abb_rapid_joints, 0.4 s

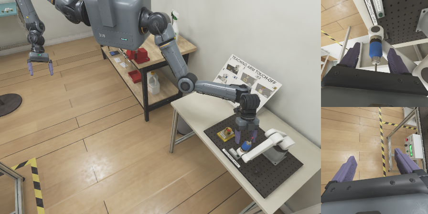R joints -9 128 -73 134 38 8 -142, 276 -444 1090, 61 34 -72, 76 -51 40, 94. L joints 17 31 81 69 -63 -81 0, 309 801 1003, 38 23 -89, -35 93 9, 68. Torso joints 557. Base. Camera 886 517 1752, -65 -19 -74, -31 95 2
T_ROB_R: MoveAbsJ [-9.2,128.5,-73.1,133.5,37.7,8.5,-142.1], vmax, fine, tool0;
T_ROB_R: g_MoveTo 94.0;
T_ROB_L: MoveAbsJ [17.5,30.9,81.2,69.2,-63.4,-80.8,-0.1], vmax, fine, tool0;
T_ROB_L: g_MoveTo 68.1;
Set_torso [556.7];
Set_base [0.0,0.0,0.0];

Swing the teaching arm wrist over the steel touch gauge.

T_ROB_R: MoveAbsJ [-9.2,128.5,-73.0,133.5,37.6,8.5,-142.1], vmax, fine, tool0;
T_ROB_L: MoveAbsJ [11.5,15.0,91.6,78.4,-53.0,-47.2,-2.3], vmax, fine, tool0;
